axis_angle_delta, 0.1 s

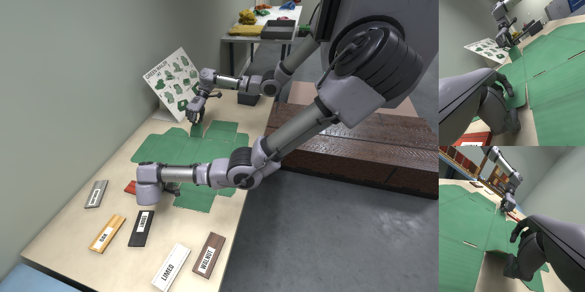R 571 -143 64, 9 32 -94, 23 91 34, 12, tips 15 27 108, 23 65 109, 5 44 74, -11 40 66, -27 38 60. L 576 176 8, 7 -29 -96, -23 93 -30, 13, tips 15 -27 109, 23 -65 109, 5 -44 74, -11 -40 66, -27 -38 60. Base. Camera 199 642 714, 23 -69 -68, -97 -25 -7

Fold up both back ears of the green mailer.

right position: 0.0 2.3 0.8; rotation: 0.95 -0.09 0.29 2.8; gripper: 0.9; thumb: 0.1 0.2 0.0; index: 0.0 0.0 0.0; middle: 0.0 0.0 0.0; ring: 0.0 0.0 -0.1; little: 0.0 0.0 0.0
left position: 0.0 -0.1 0.0; gripper: 1.1; thumb: 0.0 -0.2 -0.1; index: 0.0 0.0 0.0; middle: 0.0 0.0 0.0; ring: 0.0 0.0 0.0; little: 0.0 0.0 -0.1
base: 0.0 0.0 0.0
